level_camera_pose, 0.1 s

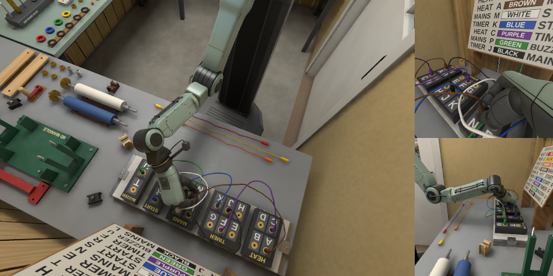R -25 767 120, 54 84 -3, -6 0 -100, 0, tips 19 42 149, 22 68 151, 8 54 76, -14 52 67. Base. Camera 852, 2 91 41, 100 -2 0
R494692280554584497494500400000t500500500i500500500m500500500r500500500 B500500500

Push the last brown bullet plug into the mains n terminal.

R494693280554584498494501400000t501499498i500503498m500499510r500500508
